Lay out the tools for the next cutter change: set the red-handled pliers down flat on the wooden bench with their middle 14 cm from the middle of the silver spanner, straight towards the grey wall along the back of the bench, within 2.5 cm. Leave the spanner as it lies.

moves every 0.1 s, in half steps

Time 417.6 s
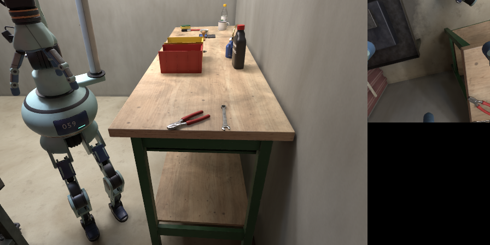C532 R405557396501600500577499564142t500418647i571541647m429541647e365471469

Rt500501500i499500500m501500500
R514500504502504498500t500512500i490494500m510494500
R534502511504510494500
R560504521508518490500t500510499i491495499m509495499
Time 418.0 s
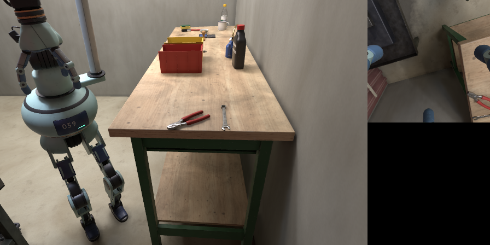C532 R411558398504600502580496559126t500429647i561535647m439535647e365471469

R583506528512526486500t500507499i491495499m509495499
R595510532516530484500t500506500i490495500m510495500
R599510532516532484500t500506500i490494500m510494500
R599512532518532486500t500506500i489494500m511494500
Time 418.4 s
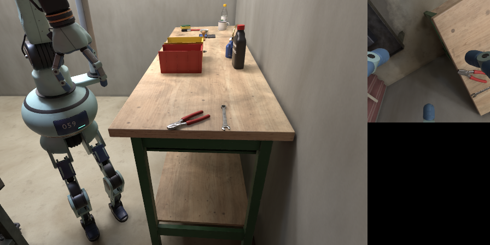C532 R429559404514598510590483541106t500436647i552530647m448530647e370473465

R601512534520530484500t500507500i496497500m504497500
R603516534520530484500t500508500i496497500m504497500
R601516532520530486500t500508500i497498500m503498500
R599518532522530488500t500499500i495497500m505497500
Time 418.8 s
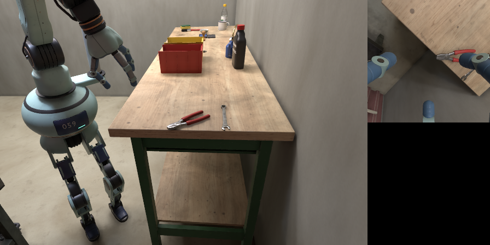C532 R451562412527594519594470517090t500445646i545526647m455526647e377476460

R601522534524530488500t500508500i483491498m517491498
R599526532524530488500t500503500i499500500m501500500
R597528532524528488500t500504500
R595532532524528488500i508504501m492504501
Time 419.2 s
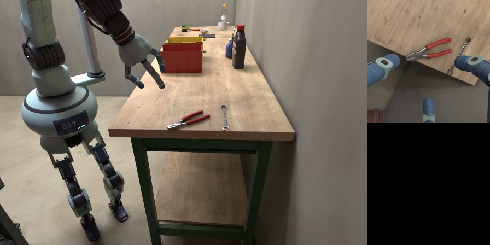C532 R476568421541587529591461487081t500450647i541524647m459524647e386481455

R595540532528528489500i504502500m496502500
R591550530528526489500
R585558526528526489500
R572564523528524491500
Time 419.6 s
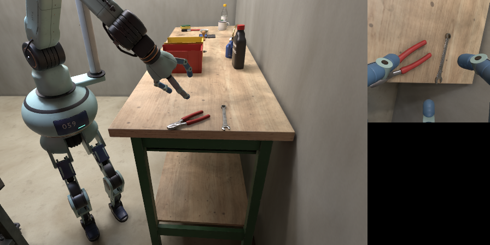C532 R495579428552577537584462461084t500450647i543525647m457525647e398490450

R554570517526522493500
R534566511518516496500
R516554506510508496500
R504534502
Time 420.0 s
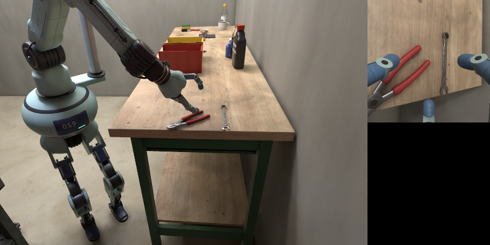C532 R502592430558571541579465449084t500450647i543525647m457525647e406498445

R500514500
hold
hold
R498512498
R498522498
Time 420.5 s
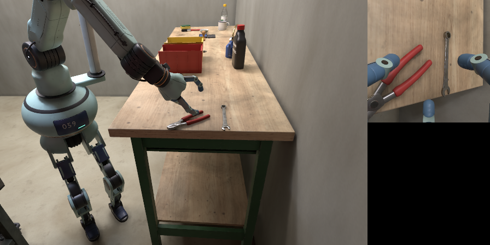C532 R502593430558571541579465449084t500450647i543525647m457525647e406499445

R498532498
R498536500
R500534500
R500526500
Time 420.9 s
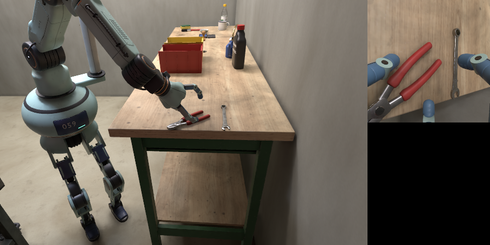C532 R501600430558570541579465449084t500450647i543525647m457525647e409503443

R500520500
R500514500
hold
hold
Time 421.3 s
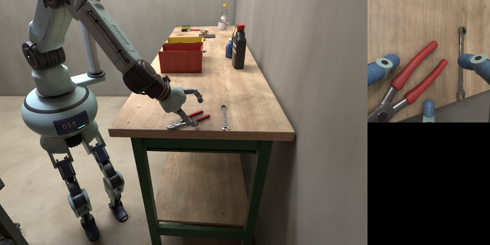C532 R501604430558571541579465449084t500450647i543525647m457525647e410504442

hold
R500502500
R500506500
R500508498
R500510498
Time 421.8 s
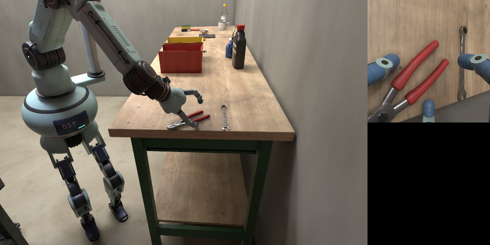C532 R501605429558571541579465449084t500450647i543525647m457525647e410505442

R500510500
R500500500
hold
hold
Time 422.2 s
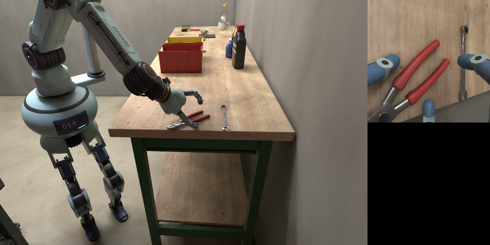C532 R501605429558571541579465449084t500450647i543525647m457525646e410505442

hold
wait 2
R498502500t500502500i498499500m502499500
R496506500t500512500i490494500m510494500
R496508498t500512500i490494500m510494500
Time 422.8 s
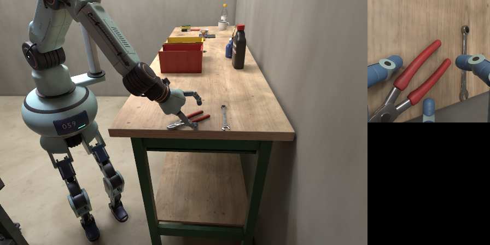C532 R501606429558571541579465449072t500457647i538522647m462522647e410505442

R498508496t500512500i490494500m510494500
R498506498t500503499i496498499m503498499
R498506498t500508498i489494497m510494497
R498506496t500512497i484491495m516491495
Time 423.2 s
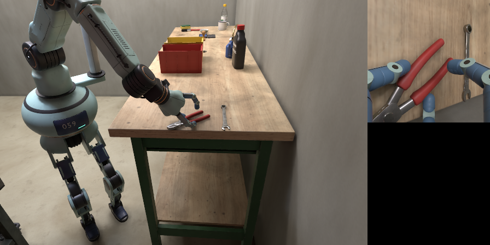C532 R500607429558571541579465449055t500465646i531518646m469518646e410506441

R498506496t500513497i484491495m517490495
Rt500514496i488493496m516488494
R500502498t500514496i493496498m515485494
R500494498m514483494
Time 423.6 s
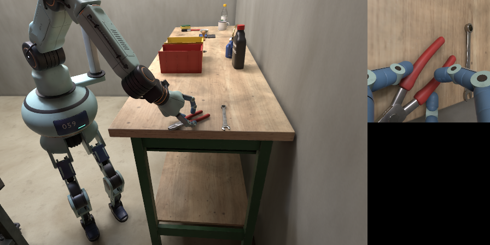C532 R500607429558571541579465449038t500469645i514508641m474521645e410506441

R502484498m513482494
R500470500
R500460500
R500454500m512482494
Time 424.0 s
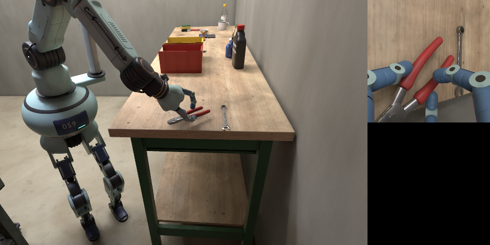C532 R500600428558571541579465449037t500468646i513507640m474520646e408503442

R500454500
R500470500
hold
R500498500m512481493
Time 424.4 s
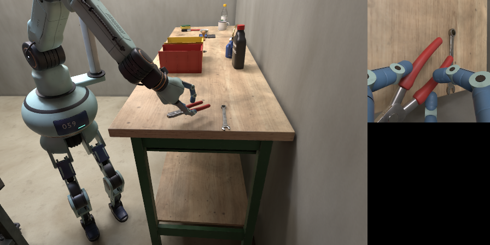C532 R500595429558571541579465449038t500468646i513507640m473519646e406500444

hold
R502498500500502500500
R520494500500506500500
R546488499500512500500
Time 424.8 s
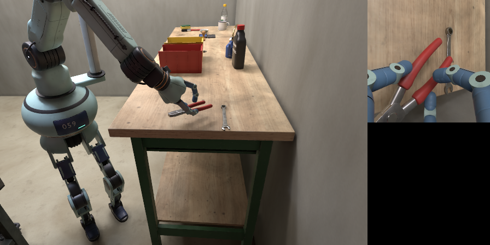C532 R503594428559571539577465447038t500467646i513507640m473518646e407500444

R574486501500518500500
R596486502500524498500
R604488502500526498500
R604492500500528498500
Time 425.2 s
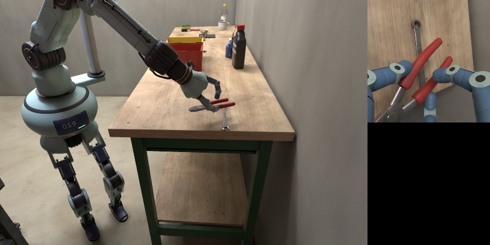C532 R524592428565571528567465434038t500467646i513507640m473518646e414506447

R608496500500528496500t500515495m512481493
R608500502502528494500
R606504502502528494500
R606510500500528494500
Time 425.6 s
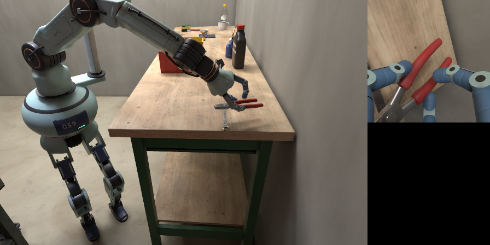C532 R547593429571568515551464422038t500467646i513507640m472518646e425518450

R602518500500526492500
R590524500500524492500
R570530501500522492500
R550534501500518494500
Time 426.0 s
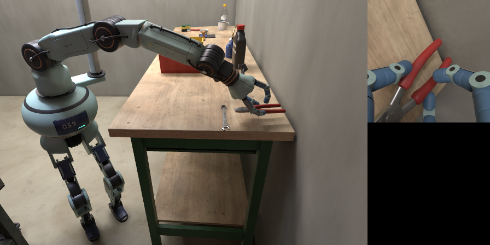C532 R565598429576565503536463414038t500467646i513507640m471518646e436539454

R526534499498510496500
R510530500
R502522500
R500518500
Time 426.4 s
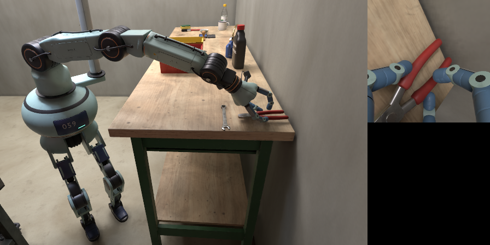C532 R567605429576564501533462414038t500467646i513507640m471518646e438547455

R500512500
R498508498
hold
R500500500
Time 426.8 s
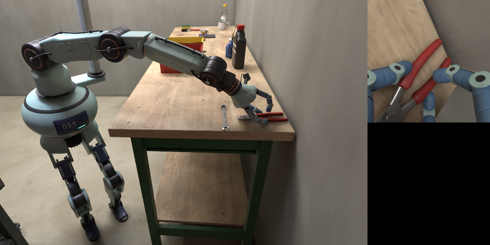C532 R567606428577564501533462414038t500467646i513507640m471518646e438548455

hold
hold
R502498500t500511496m512489495
R502496500t500504499m503495499
